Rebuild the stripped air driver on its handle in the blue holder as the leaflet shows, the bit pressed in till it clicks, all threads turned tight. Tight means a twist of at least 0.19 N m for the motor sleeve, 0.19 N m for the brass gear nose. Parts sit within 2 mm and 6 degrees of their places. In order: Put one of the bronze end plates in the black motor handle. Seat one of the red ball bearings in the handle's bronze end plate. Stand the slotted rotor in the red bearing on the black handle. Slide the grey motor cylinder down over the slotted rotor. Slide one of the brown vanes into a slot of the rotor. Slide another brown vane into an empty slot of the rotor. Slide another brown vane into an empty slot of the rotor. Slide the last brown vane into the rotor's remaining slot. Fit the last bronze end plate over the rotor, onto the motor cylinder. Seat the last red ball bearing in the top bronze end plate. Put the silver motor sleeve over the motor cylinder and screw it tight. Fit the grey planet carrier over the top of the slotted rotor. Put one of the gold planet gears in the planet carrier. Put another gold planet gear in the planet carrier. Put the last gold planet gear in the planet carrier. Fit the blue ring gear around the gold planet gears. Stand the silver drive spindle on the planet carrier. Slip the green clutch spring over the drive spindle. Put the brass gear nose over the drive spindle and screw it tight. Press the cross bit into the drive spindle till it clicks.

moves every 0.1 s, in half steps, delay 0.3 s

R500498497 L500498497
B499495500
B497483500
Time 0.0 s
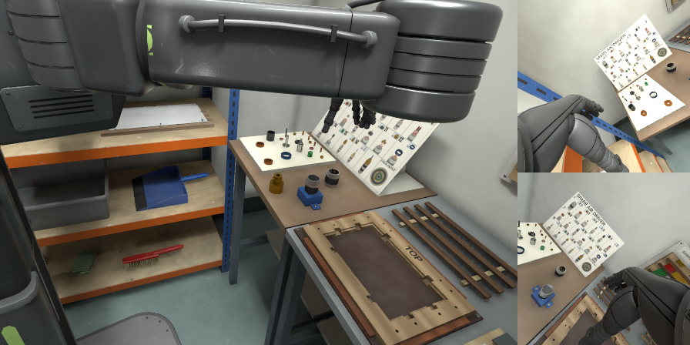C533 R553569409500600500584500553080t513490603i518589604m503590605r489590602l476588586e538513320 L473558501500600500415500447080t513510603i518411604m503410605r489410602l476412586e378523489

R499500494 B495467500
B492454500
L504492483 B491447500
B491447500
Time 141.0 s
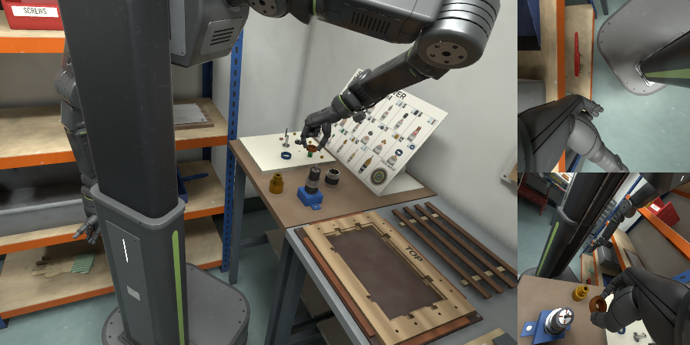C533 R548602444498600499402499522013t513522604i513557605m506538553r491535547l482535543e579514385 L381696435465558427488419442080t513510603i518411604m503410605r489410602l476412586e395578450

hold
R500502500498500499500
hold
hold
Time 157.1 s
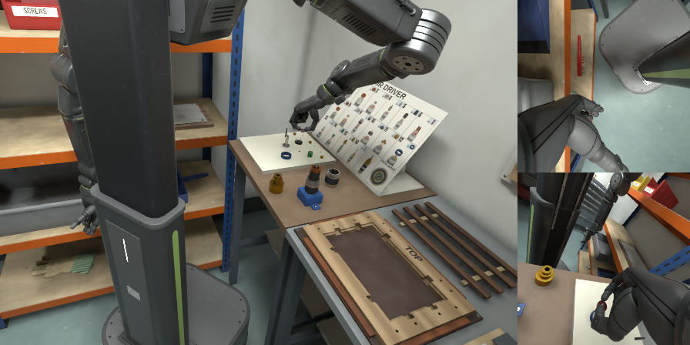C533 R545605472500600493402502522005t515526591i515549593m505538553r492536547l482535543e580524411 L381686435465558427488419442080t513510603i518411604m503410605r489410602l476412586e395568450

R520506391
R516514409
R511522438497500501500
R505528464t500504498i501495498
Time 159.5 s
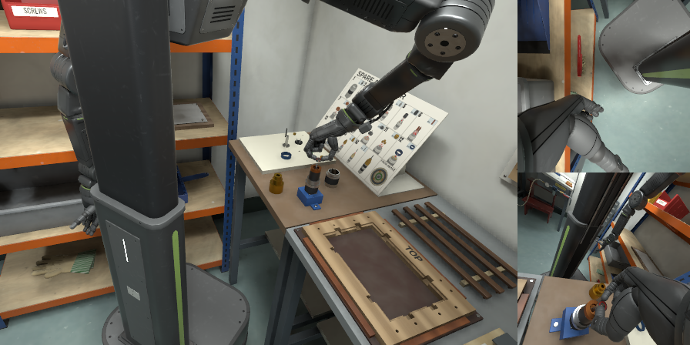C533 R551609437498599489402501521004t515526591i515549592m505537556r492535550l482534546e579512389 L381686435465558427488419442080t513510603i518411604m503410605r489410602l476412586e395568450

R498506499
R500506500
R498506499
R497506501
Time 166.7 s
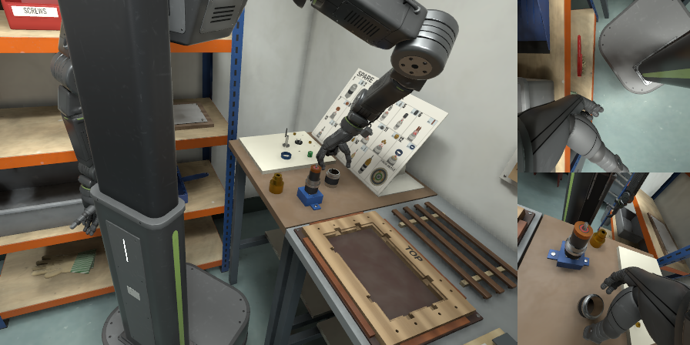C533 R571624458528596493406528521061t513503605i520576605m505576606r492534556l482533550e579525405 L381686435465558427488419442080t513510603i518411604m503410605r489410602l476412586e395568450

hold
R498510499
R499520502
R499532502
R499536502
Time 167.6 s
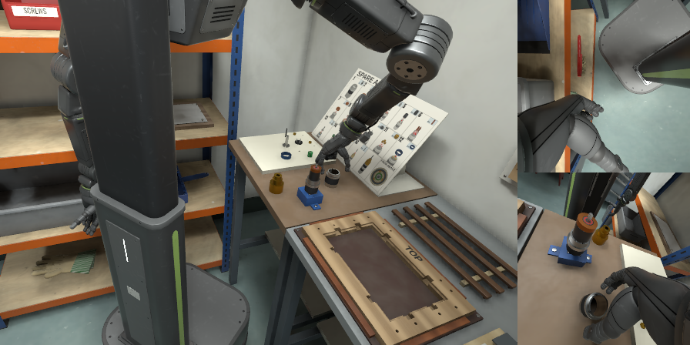C533 R571629458528596494406529520061t513503605i520576605m505576606r492534556l482533550e578528407 L381686435465558427488419442080t513510603i518411604m503410605r489410602l476412586e395568450

hold
hold
hold
hold
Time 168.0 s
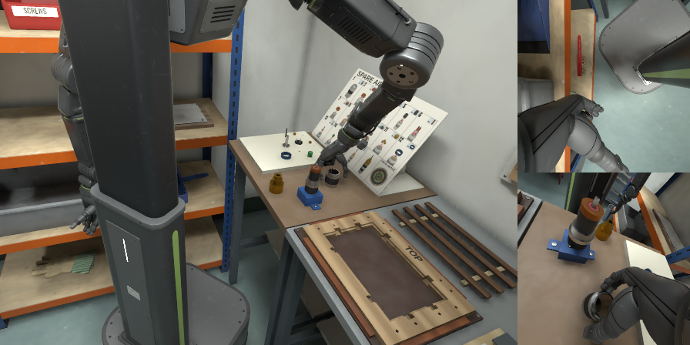C533 R571633459528596494406529520061t513503605i520576605m505576606r492534556l482533550e577531409 L381686435465558427488419442080t513510603i518411604m503410605r489410602l476412586e395568450

hold
hold
R501500498
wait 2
R498498499
hold
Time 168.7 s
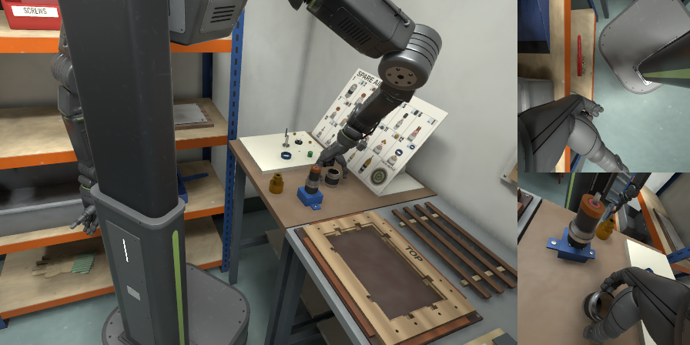C533 R571634459528596494406529520061t513503605i520576605m505576606r492534556l482533550e577532410 L381686435465558427488419442080t513510603i518411604m503410605r489410602l476412586e395568450

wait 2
Rt500505500i500495500m500495500
hold
Ri500495500m500495500
Rt500504500i500495500m500495500
Rt500504500i500495500m500495500
Rt500504500i500495500m500495500
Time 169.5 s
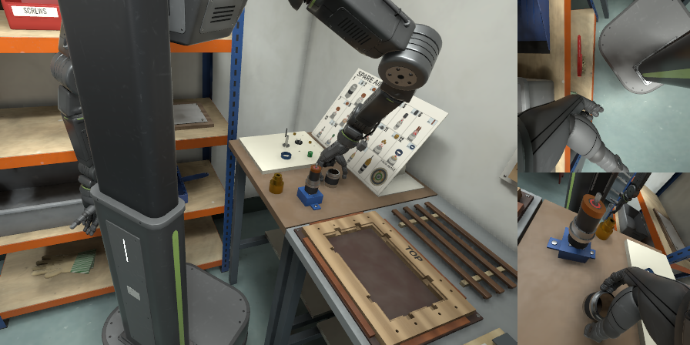C533 R571634459528596494406529520056t513505605i520573605m505574606r492534556l482533550e577532410 L381686435465558427488419442080t513510603i518411604m503410605r489410602l476412586e395568450

Rt500504500i500495500m500495500
Rt500504500i500495500m500494500
Rt500504500i500495500m501494500
Rt500503500i500499500m500498499
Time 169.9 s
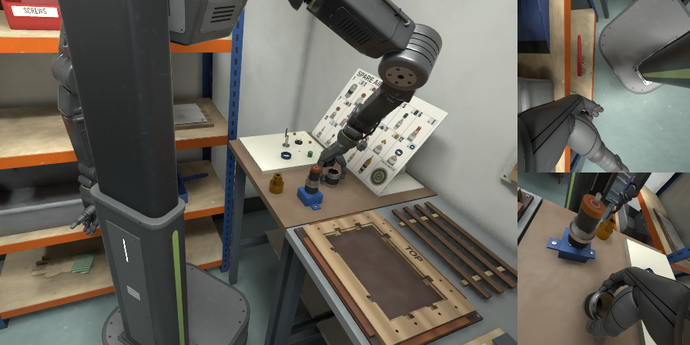C533 R571634459528596494406529520044t513510605i520567605m505567606r492534556l482533550e577532410 L381686435465558427488419442080t513510603i518411604m503410605r489410602l476412586e395568450

Rt500510499i500497499m500497498r500500498l500500499
Rt501517497i499494498m500494497l501500498
R498494499t501517497i499493499m500492498r500500497e505492504
R498484499501498498500t501517497i499491499m500490498l501500498
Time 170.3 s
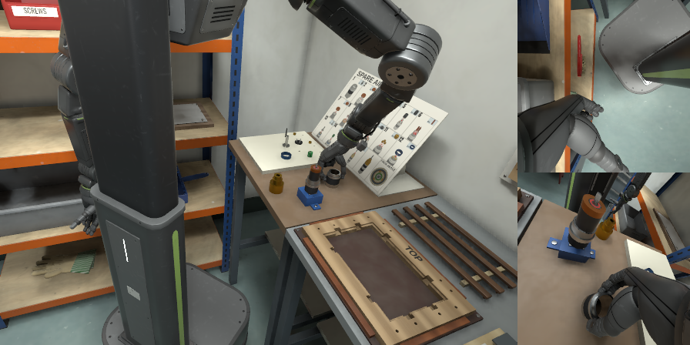C533 R571634459528596494406529520040t513511605i520563606m505564606r492534556l482533550e577532410 L381686435465558427488419442080t513510603i518411604m503410605r489410602l476412586e395568450

R496470499501490498500r500500498l500500498
R495454496500480500500r499500498l500500498
R492440491500468500500r499500498l500500498
R488430486500462500500
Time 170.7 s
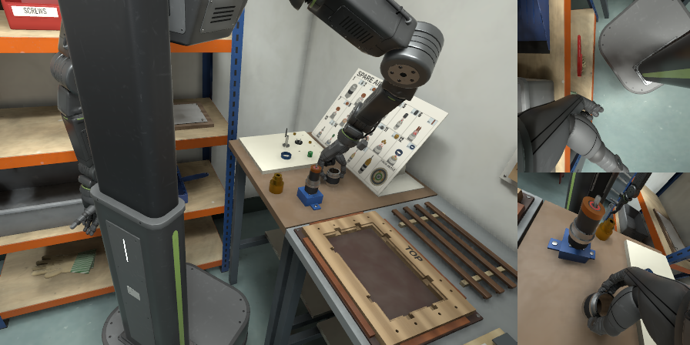C533 R571633459529596494406529520037t513514604i520563605m505564605r492534553l483533547e577531410 L381686435465558427488419442080t513510603i518411604m503410605r489410602l476412586e395568450

R485426483500458500500r500500498l500501498
R480426477500456500500
R475428473499456502500
R472432468499456502500r500501498l500501499
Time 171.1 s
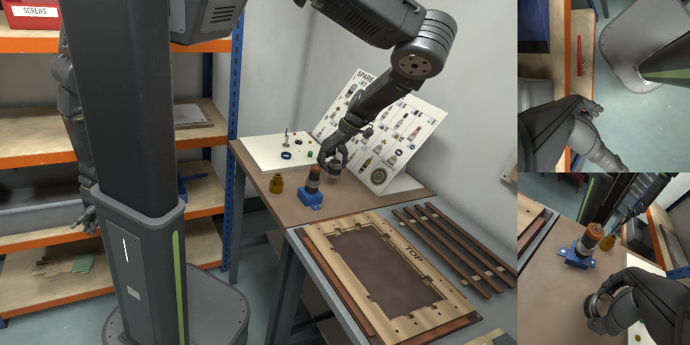C533 R570625458530596499405530505036t513514604i520563605m505563606r491534551l482533546e580525407 L381686435465558427488419442080t513510603i518411604m503410605r489410602l476412586e395568450

R469436465499456502500
R466438462500456500500
R463442459500456500500
R459446456500456500500
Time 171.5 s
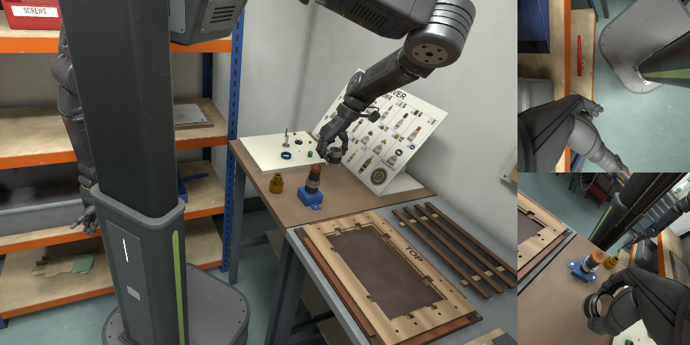C533 R567612454529596507406529481036t513514604i520563605m505563606r492534549l482534544e581518401 L381686435465558427488419442080t513510603i518411604m503410605r489410602l476412586e395568450

R456454453499454502500
R453462449499454502500
R455480450499456502500
R459506456500458500500
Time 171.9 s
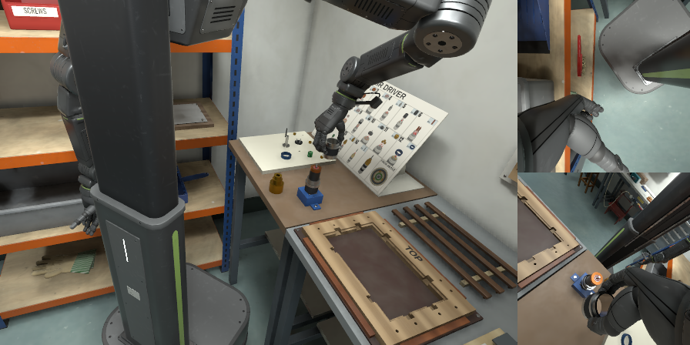C533 R560601446526595515416530455036t513514604i520563605m505563606r492535548l482535543e581512395 L381686435465558427488419442080t513510603i518411604m503410605r489410602l476412586e395568450

R469528467498466499500
R481538481498478499500
R492532493500488500500
hold
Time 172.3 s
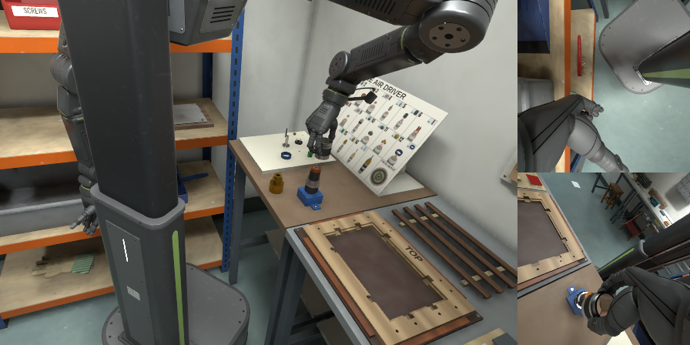C533 R553599438520595522430530435036t513514604i520563605m505563606r492535548l482535543e580509390 L381686435465558427488419442080t513510603i518411604m503410605r489410602l476412586e395568450

hold
hold
hold
R497504501496500501500
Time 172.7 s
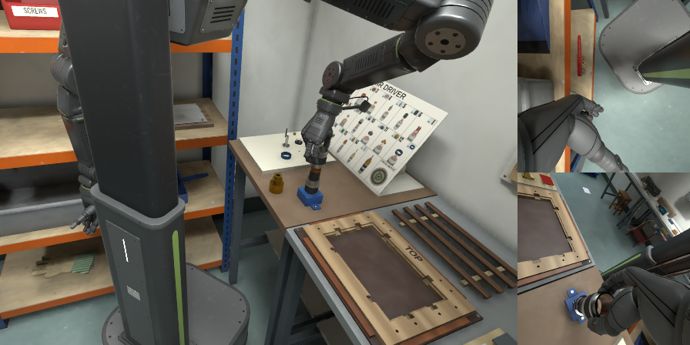C533 R551604437519596523435529430036t513514604i520563605m505563606r492535548l482535543e580512391 L381686435465558427488419442080t513510603i518411604m503410605r489410602l476412586e395568450

R497506501493500502500
R497508501493500502500
R498508499493502502500
R498512499
R498518499
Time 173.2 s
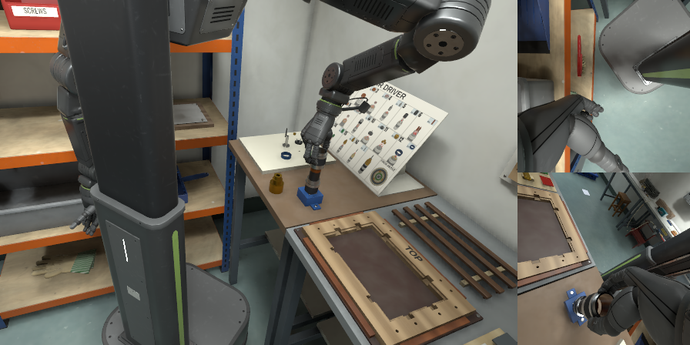C533 R551605437518596521435527429036t513514604i520563605m505563606r492535548l482535543e580513392 L381686435465558427488419442080t513510603i518411604m503410605r489410602l476412586e395568450

R498522499
R498526499
R498528499
R497528501
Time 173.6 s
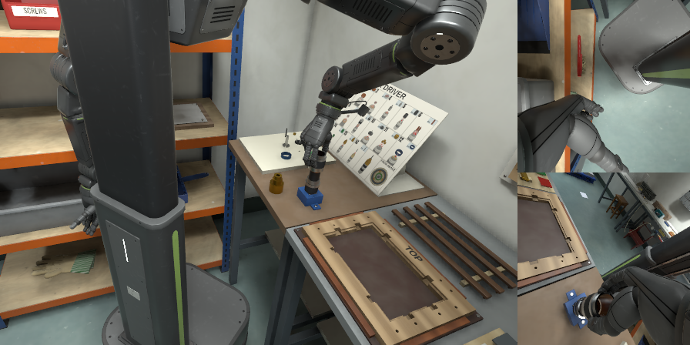C533 R551607436517597518434525429036t513514604i520563605m505563606r492535548l482535543e580515394 L381686435465558427488419442080t513510603i518411604m503410605r489410602l476412586e395568450

R500524500e501508515
R498518499
R498512499
R498508499t502516497i499491498r500501499l500501499
